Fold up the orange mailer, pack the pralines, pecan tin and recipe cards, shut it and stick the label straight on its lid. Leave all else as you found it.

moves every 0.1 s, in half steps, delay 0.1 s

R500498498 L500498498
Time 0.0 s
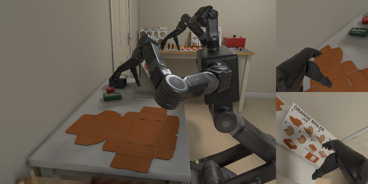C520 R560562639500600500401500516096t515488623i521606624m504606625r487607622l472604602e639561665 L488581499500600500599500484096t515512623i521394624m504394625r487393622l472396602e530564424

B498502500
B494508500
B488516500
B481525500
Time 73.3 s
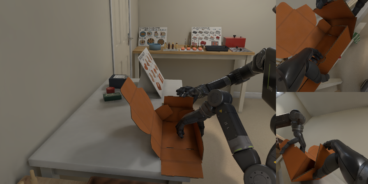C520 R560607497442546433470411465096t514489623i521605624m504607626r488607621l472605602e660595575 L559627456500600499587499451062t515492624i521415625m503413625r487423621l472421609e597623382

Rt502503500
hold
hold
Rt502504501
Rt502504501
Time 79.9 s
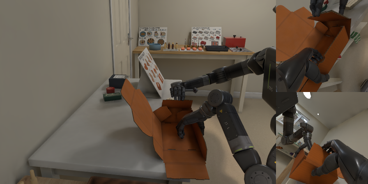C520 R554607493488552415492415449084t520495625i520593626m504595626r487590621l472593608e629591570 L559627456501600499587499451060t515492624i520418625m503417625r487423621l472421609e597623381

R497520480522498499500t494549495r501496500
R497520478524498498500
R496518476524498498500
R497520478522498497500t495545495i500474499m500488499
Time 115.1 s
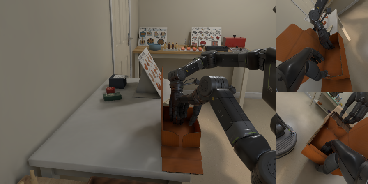C520 R553627493500600505492505400047t515516624i521578625m504578625r488578621l473581610e608567566 L551601446486599510532514406036t515479624i521428625m504427625r487427622l472425609e582594353

L497502480504498501500t500505500i500494500m500495500r500495500l500495500e531556518
L493510438515492504500t500511500i500489500m500489500r500489500l500491500e568540455
R503520504m500499500 L489518399523486505500t500513500i500488500m500488500r500488500l500488500
L488522380527482506500
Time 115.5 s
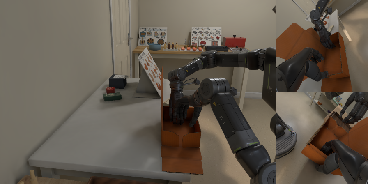C520 R553627493500600504492504400047t515516624i521578625m504578625r488578621l473581610e608567566 L550602439484598515534520408050t515485625i521420625m504420625r487420622l472418609e594603347

Ri499505501 L490522382529482506500
L493524384529482506500e643478404
L499524397529480508500e641482428
L510526420528478512500e638504463
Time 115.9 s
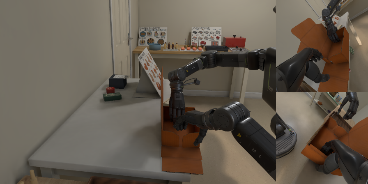C520 R553627493500600505492505400047t515516624i521577625m504577625r488578621l473581610e608566566 L548606417478592532544538419062t515492624i521415625m504415625r487414622l472412609e620599328

L522528444525476517500e637530496
Rm501500501 L531528465523472519500
L537526478521470521500
L543526489519470521500e630534541
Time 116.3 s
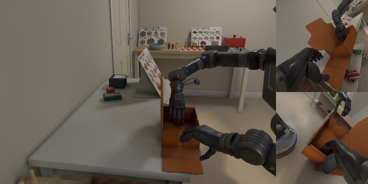C520 R553627493500600505492505400047t515516624i521577625m504577625r488578621l473581610e608566566 L552611407461582542550557435062t515492624i521415625m504415625r487414622l472412609e646606330

L546526497517472522500
L547526503517472522500
Ri500506501m500501500 L545524505517472522500
L545522505517472522500
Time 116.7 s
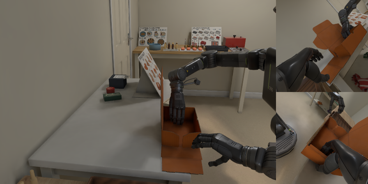C520 R553627493500600505492505400047t515516624i521577625m504577625r488578621l473581610e608567566 L560615406442570542552572453062t515492624i521415625m504415625r487414622l472412609e670609339

L543524506517470522500
Ri500506501 L545526503517470522500
L543528502517470522500
L545526503517470522500e509486495
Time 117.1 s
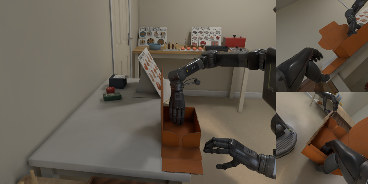C520 R553627493500600505491505400047t515516624i521578625m504578625r488578621l473581610e608566566 L569619406425555536548583471062t515492624i521415625m504415625r487414622l472412609e676599334

L537518505515476520500e519508519
L521508505510486511500e512508514
Le505504507
hold
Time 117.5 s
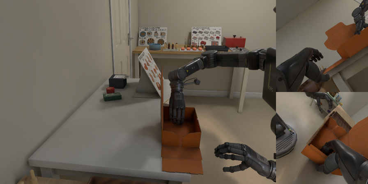C520 R553627493500600505491505400047t515516624i521578626m504578625r488578621l473581610e608567566 L575622406415544530542590485062t515492624i521415625m504415625r487414622l472412609e679600336

L496500501
L496502503500500502500
L494522513501496506500
L492544526501494510500
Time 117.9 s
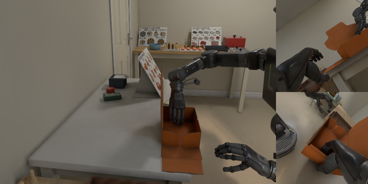C520 R553627493500600505491505400047t515516624i521578626m504578625r488578621l473581610e608567566 L575622407415543530541590486062t515492624i521415625m504415625r487414622l472412609e678602337

Ri501505501 L491562536504490514500
R501522504 L490564540504490516500
L490564540504490516500
L490564540504490514500
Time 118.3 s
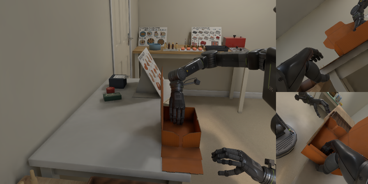C520 R553627493500600505491505400047t515516624i521578626m504578625r488578621l473581610e608567566 L573633413409534525533594491062t515492624i521415625m504415625r487414622l472412609e675614347

L490564538504490514500
R503524504 L484560539504490514500
Ri500505500 L473546532502494512500
L459530526501494508500
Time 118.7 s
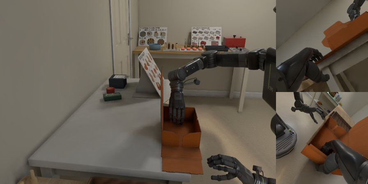C520 R553627493500600505491505400047t515516624i522578626m504578625r488578621l473581610e608567566 L571644420405524520524597495062t515492624i521415625m504415625r487414622l472412609e670624359

Ri499505500 L450514516501496504500
L449504512500496502500
Ri499505501 L464492501490498503500
L481482493479500505500
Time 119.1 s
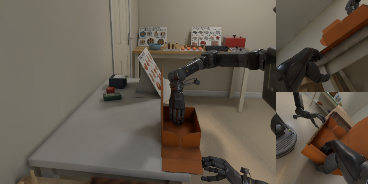C520 R553627493500600505491505400047t515516624i521578625m504578625r488578621l473581610e608567566 L562646423404520517520598496062t515492624i521415625m504415625r487414622l472412609e664628365

L494476487470502504500
R503524504 L496472486466500505500e503484463
L496474488467500507500m499498500e501484465
Rm500500501 L494474489465502509500
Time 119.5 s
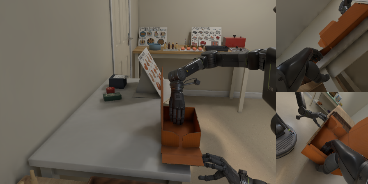C520 R553627493500600505491505400047t515516624i521578625m504577625r488578621l473581610e608567566 L561642421403520513516596477061t515492624i521415625m504417625r487414622l472412609e664626358

Ri500505502 L494476485469504509500m499496500
L493476483475506508500
Rm500501501 L493476481479508507500m500495500
L491478481481510507500
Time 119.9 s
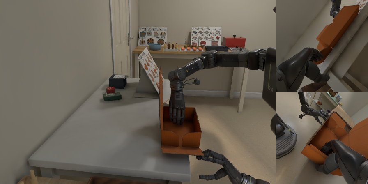C520 R553627493500600504491504400046t515516624i521577626m504577626r488578621l473581610e608567566 L561638418402516512510591459061t515492624i521415625m504417625r487414622l472412609e663622352

L494482487487506506500m500494501
hold
Ri500506500
Lm499496500
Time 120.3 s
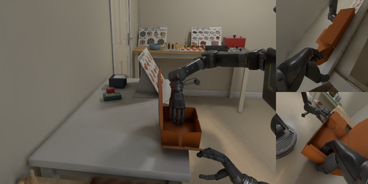C520 R553627493500600504491504400046t515516624i521577626m504577626r488578621l473581610e608567566 L560635416402514515505587452063t515492624i521415625m504414626r487414622l472412609e662620348

hold
Rm499501500 L495492497494504501500
Ri500506501 L490474485481512507500
L485460478473520510500m500497499
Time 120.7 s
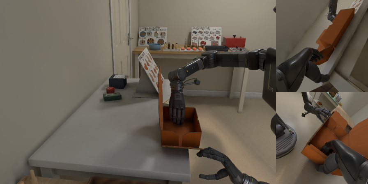C520 R553627493500600504491504400047t515516624i521578625m504578625r488578621l473581610e608567566 L560633415402513517502585448063t515492624i521415625m504413626r487414622l472412609e660618345

L483456478473526510500m500498499
Ri501506501m500501500 L483460482479532507500
L482462487484536504500
L482466491488540502500m500499500
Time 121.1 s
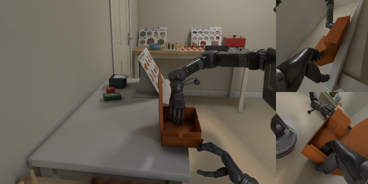C520 R553627493500600505491505400047t515516624i521577625m503578625r488578621l473581610e608567566 L557625412407511534486576437063t515492624i521415625m504413625r487414622l472412609e649606330

R503526506 L483468494490540501500
L482468499492542499500
Rm501501500 L482468503491542497500
L482468505493542493500m500499500
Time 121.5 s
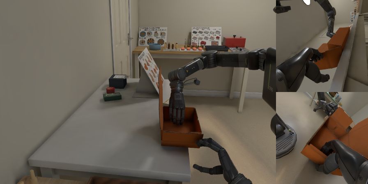C520 R553627493500600505491504400047t515516624i521577625m504578625r488578621l473581610e608567566 L555619412419513558468572439063t515492624i521415625m504413625r487414622l472412609e634594322

L483472507492538487500
L481474509491536483500m500500501
Ri500507500 L481476511489534479500
Rm500499500 L482478513491534477500
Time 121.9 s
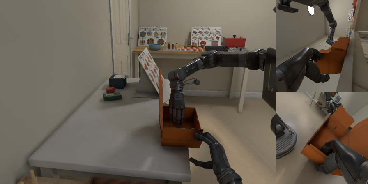C520 R553627493500600504491504400047t515516624i521577625m504579625r488578621l473581610e608567566 L552614414438524574460572443063t515492624i521415625m504414626r487414622l472412609e623586320

Ri500507501 L482480515490532473500
L483480519492530471500
Rm499499501 L485484520491528469500
Ri499507501 L485486522493528469500
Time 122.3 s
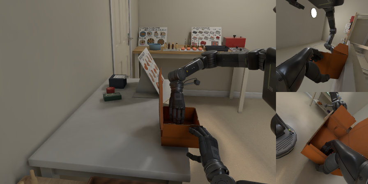C520 R553627493500600505491504400047t515516624i521577625m504578625r488578621l473581610e608567566 L550611417459538583462576447063t515492624i521415625m504414626r487414622l472412609e615584321

Rm499499501 L485488522493528469500m499500499
Ri499508501 L484488527491526467500
Rm500499501 L482488531489522465500
L481486537486518464500
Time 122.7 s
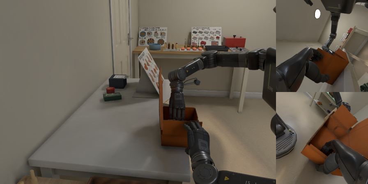C520 R553627493500600505492504400047t515515624i521577625m504578625r488578621l473581610e608567567 L549609422484549586470580449062t515492624i521416625m503414625r487414622l472412609e606585326

Rt500501501 L482488539486514462500m501500500
L484488539488512461500i500498500
Ri500508502m500498501 L484490539488508461500i500498501
Rt500501500 L488490542491506467500
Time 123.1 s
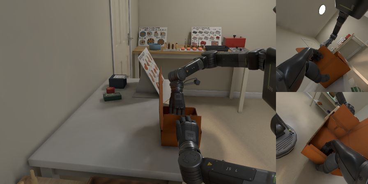C520 R553627493500600504492504400047t515516625i521577625m504578625r488578621l473581610e608567567 L547608429505557582486582444063t515492624i521415625m504414625r487414622l472412609e597585332

Ri500509501 L495492549493502481500
L502498554493500493500i499499500
Rt500501499 L506508556488500502500
L506520552478500503500
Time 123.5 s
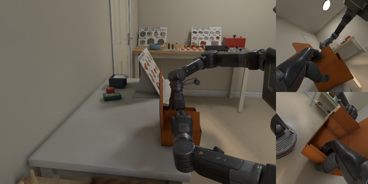C520 R553627493500600504492504400046t515516625i521577626m504578626r488578621l473581610e608567567 L547608438511561578492579439062t515492624i521416626m504414625r487414622l472412609e592585336

Ri500510500m500499500 L505528544468500505500i500497500
L502526530468498505500
L500516516i501500500m500499501
hold
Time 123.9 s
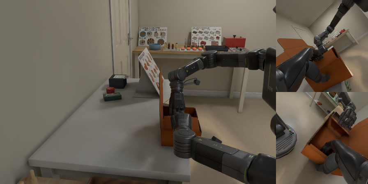C520 R553627493500600504492504400047t515516624i521578625m504578625r488578621l473581610e608567567 L548612444508574567490567427063t515492624i521413626m504415625r487414622l472412609e588582337

hold
hold
L497510507488510502500t500495500i500503499m500505500r500505500l500504500
L498520512476516504500
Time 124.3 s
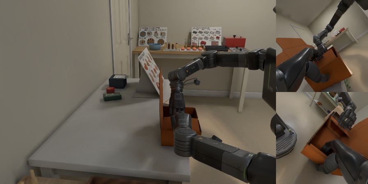C520 R553627493500600504492504400047t515516624i521577625m504578625r488578621l473581610e608567567 L548613444509575565489566426063t515492624i521414626m504414625r487415622l472413610e587582338

Rm501498500 L498524512466514505500i500504500m499500500l500504500
L499524508462506506500t499501500i500506500m500498500r500505500l500504500
Ri500510501 L501520504462502506500i500502500r500505500l500504500
Rm500498500 L501518504463500508500t500493500i500504500m500504500r500503500
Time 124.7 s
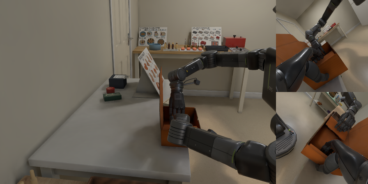C520 R553627493500600504492504400046t515516624i521578625m505577625r488578621l473581610e608567567 L548618445510588546482547414058t515490624i521419625m504415625r487422622l472419610e581575342

L498516502467500507500
Rt500499500 L498516502471500506500r500501499l500501500
Rm500501500 L498516500473500506500t500494499i500505500m500504500r500502499l500503500
L500516500475500506500t500495499i500506500m500504500l500504500e480464517
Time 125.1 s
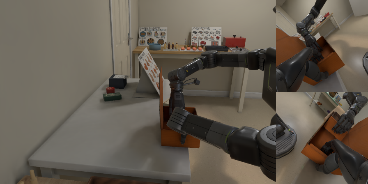C520 R553627493500600504491504400046t515516624i521578625m504576625r488578621l473581610e608567567 L547621444505596527480528406047t515482624i521420625m504419625r487423621l472421609e577568345

Ri500508501m500502500 L500516500478500503500m500504500l500504500
L500514498482500503500t500496500i500505500m500504500l500504500
L500512498484500502500t500496500i500505500l500503500
L498508498488500504500i500505500m500503500l500503500
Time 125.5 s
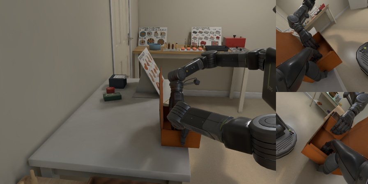C520 R553627493500600504491504400047t515516624i521578625m504578625r488578621l473581610e608567567 L547624444503599515479515403038t516477624i521425625m504424625r487424621l472426609e574563348

L498508498488500504500t500496499i500505499m500503499l500503500
L498508498490500501500t500494499i500506499m500504499l500503500
Ri499507501 L500508498492500501500t500494499i499506499l500503500
L500508498494500501500t500494499i499506500m500503500
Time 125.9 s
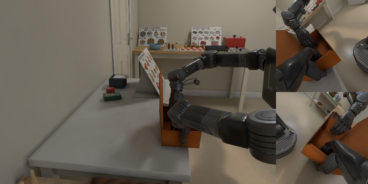C520 R553627493500600504491504400047t515516624i521578625m504578625r488578621l473581610e608567567 L547625443502600508479509403030t516473623i521429625m504428624r487424621l472429609e573561349

L500508498t500493499i499506500m500503500r500501500
L497508496t501492498i500506499m500503500l500502500
L497508496t501490498i500507499m500503500l500502500
L497508494t501490498i500508499m500503500r500501500l500503500
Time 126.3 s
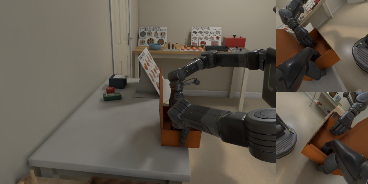C520 R553627493500600504491504400047t515516624i521578625m504578625r488578621l473581610e608567566 L547626442501600507479507402025t516471623i521430625m504430625r488425621l472432609e572561349

Ri500507501 L499508494502500500500t501489498i500509498m500504499
L499508492506500499500t501488497i500511498m500505499r500502500
L499508492512500496500i500512497
L497508492514500496500t501487496i500512497m501506498
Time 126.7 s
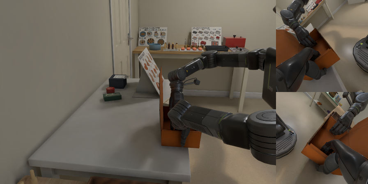C520 R553627493500600504491504400047t515516624i521578625m504578625r488578621l473581610e608567567 L547626442502599511479511403023t515469623i521431625m504431625r488427621l472434610e574563348

Ri500506501 L499508492516500496500t501486496i499514497m501507498r500502500l500501500
L499508494516500496500
L499506494518500495500t501485496i499515496m500508498r500502500
L499506494519500495500
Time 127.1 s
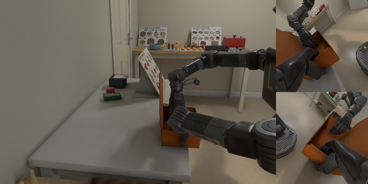C520 R553627493500600504491504400047t515516624i521578625m504578625r488578621l473581610e608567567 L547626442504598521480522404022t515467622i521431626m504431625r488429621l472434610e576567345

L499504494521500495500t502483495i500517495m500509497r500502500l501502500
L497504496519500495500
L498502498514500498500t502483494i500517495m500509496r500502500l501504499
L500502502508500499500t502483494r500503500l500503499
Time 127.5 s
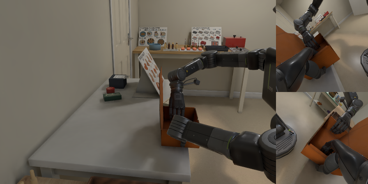C520 R553627493500600504491504400047t515515624i521577625m504578625r488578621l473581610e608567566 L547626441506595532480533408014t515464622i521435625m504435624r488431621l472435610e579571343

Lt503481493i499516495m500508497l500503499
hold
Lt503479492i499515495r500503500
Lt503478491l500502500
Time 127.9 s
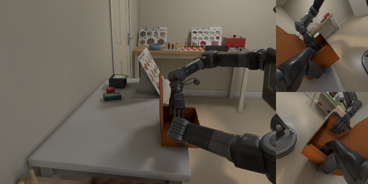C520 R553627493500600504491504400047t515515624i521577625m504578625r488578621l473581610e608567566 L547626441506594533480533408010t515463622i521438625m504438623r488434621l472437609e579572343

Li500515494r500503499
Lt504477490r500503499
L499502504500500500500t504476489i499516494m501506498l500503500
L499500506490500501500
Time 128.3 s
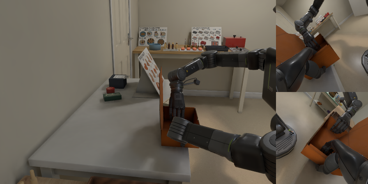C520 R553627493500600504491504400047t515515624i521577625m504578625r488578621l473581610e608567566 L547626440506595532480532408009t515463622i522438624m504439623r488437620l472437609e579571343

Ri500508501 L501500508482500503500t504475488r500502500
L501498510476498504500t504472487i499519493m500509497l500503499
L501498510474498504500t504471486i499518492r500502500l500503499
L500498512473500506500t505470485i499518492r500502500l501502500
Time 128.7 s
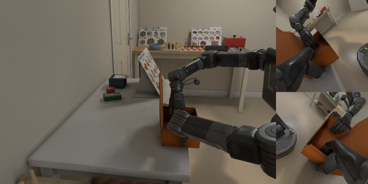C520 R553627493500600504491504400047t515515624i521577625m504578625r488578621l473581610e608567566 L547626440503598518480518404003t515461621i520442624m504442623r488439620l472441608e576566345

L502496512477500506500t505469484i499519492m500507497r500502500
L500496510484500504500t505468483m500508497r500502500
L499498508494500501500i501519492r500502500l500501500
Lt506467482i503519492r500502500
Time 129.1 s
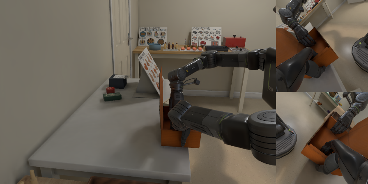C520 R553627493500600504491504400047t515515624i521577625m504578625r488578621l473581610e608567566 L547626440501600506479506402003t514461622i516443623m503443623r488442620l473442609e573561348

Ri499509500
Lt506468483m501506498r500502500l500501500
L499502504508500499500t505473487i504516493m501504498
Ri499508501 L498508502518500497500t504477490i504514495m501503499
L498514500525500494500t503480492i503511496m500502499
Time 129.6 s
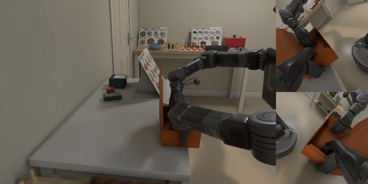C520 R553627493500600504492504400048t515515624i521578625m504578625r488578621l473581610e608567566 L547626441502599511479511403004t516462622i520443624m504443623r488443620l473443609e574563347

Rm499499501 L500518500527500494500t502482493i500509497
L500524500527500494500t501484494i500508497m500502500
L500528500527500494500t502483493
Ri500509502m500500501 L500534500527500492500t502484494i499509497r500501500
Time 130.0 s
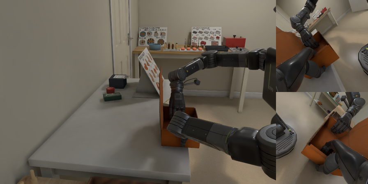C520 R553627493500600505491505400047t515515624i520577625m504578625r488578621l473581610e608567566 L547626440504596528479529406004t516462622i521443624m504443624r488443621l472441609e578570344

L500538500527500492500t501484494i499508497m500502499l500502500
L500540498523498492500t501483494l500502500
Ri501508501 L499538496
hold
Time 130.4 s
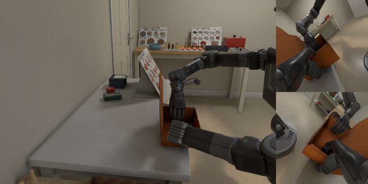C520 R553627494500600504491504400048t515515624i520579626m504578626r488578621l473581610e608567567 L547627441506593537479537410008t516467623i521444623m504444623r488444621l471439610e580574343

hold
R507516503506498497500t500504500i501497500m500495499r500496500l500498500 L502520498503498493500t501480494i500506498m500499500l501503499
R511504504504496497500t500505500i501494499m500494499r500495500l500497500 L502504500495498497500t501481494
R513498506500496498500i501493499m500494499l500497500 L502496502490498498500
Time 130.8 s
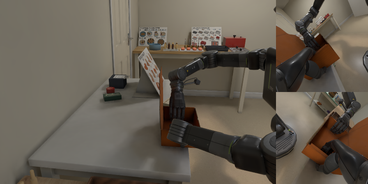C520 R554627494501600504492504400043t515518624i520579626m504574625r488575621l473579609e609567567 L547627441505595532479532408006t517465623i521444623m504443623r488444621l472440609e579572343

R509492507496498501500t500504500m500495500r500495500l500497500 L503492504490498500500l500501500
R505486507492500503500t500503500i500495500m500496500r500495500l500497500 L503488506488498500500
R503484508490500501500t500503500i500495500m500496500r500495500l500496500 L505486505486498502500t500485495i499509497m500503499r500501500
R505488507490498501500t500499500i500495500m500495500r500495500 L505488505482498503500
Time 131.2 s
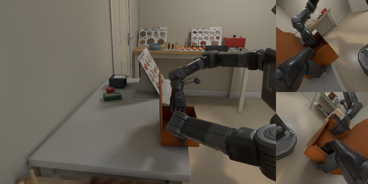C520 R555625495500600499493499400034t515521624i521571625m504569625r488569621l473575609e611567569 L547625441504597522479522405005t517462623i521442624m504442623r487443621l472441609e577567344

R503494508490500500500i500495500r500495500l500496500 L505494503480500503500
R503500506492500501500i500495500m500496500r500495500l500496500 L503498504480500503500
R501500506494500501500i500495500m500495500r500495500l500496500 L502498502482500505500
R503500506i500495500r500495500l500495500 L502498502488500504500i500510497r500502499l500501500
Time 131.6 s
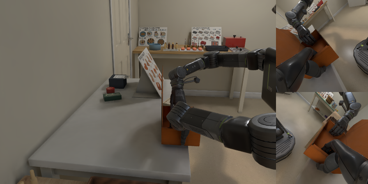C520 R555624496499600494493494400029t515520624i521564625m504563625r488563621l473570609e614568570 L547625441502600509479510403005t516463623i521443624m504443623r487444621l472441609e574562348

Ri500495500m500495500r500495500l500495500
R503500504i500495500m500495500r500495500l500495500 L502500500498500500500
R503500504i500495500m500495500r500495500l500494500
Ri500495500m500495500r500495500l500494500
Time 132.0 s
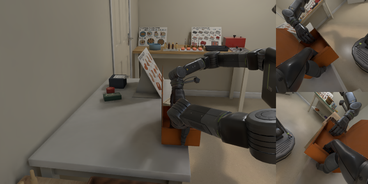C520 R555625497499600494493493400023t515520624i521558626m504557625r488557622l473564610e614568571 L547625441501600507479507402005t516463623i521443625m504443623r487444621l472442609e573561349

Ri500495500m500495500r500495500l500494500
Ri500494500m500495500r500495500l500494500 Lt501484494i499510496m500503500r501500500l500501500
Rt500504500i500497500m501500500l500493500
Rt501512499i500496498m500499499r500496500l500492500
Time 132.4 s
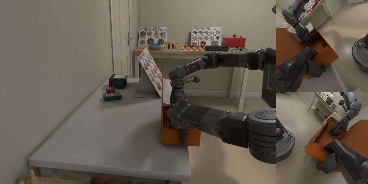C520 R555625497499600493493493400018t515520624i521553626m504553626r488552622l473556610e614568571 L547625441501600507479507402004t516463623i521443624m504444624r488444621l472442609e573561349

Rt501519497i499493497m500497498
Rt502521495i499491496m500495498
Rt501514495i499492496r500497498
Rt501516495i499488496m501494498r501496498l500498500
R506498501m500493498 L502498498
